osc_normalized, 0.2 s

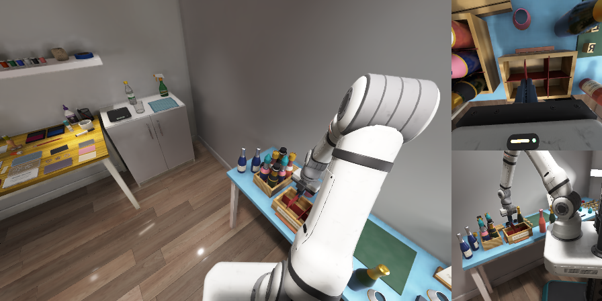R 444 -182 123, 0 0 -100, -80 -61 0, 0. Base. Head 1 42. Camera 7 151 775, 75 1 -66, 2 -100 0

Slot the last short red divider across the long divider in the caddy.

[0.000, 0.000, -0.025, 0.000, 0.000, 0.000, 0.99, 0.000, 0.000, 0.000, 0.000, 0.000]
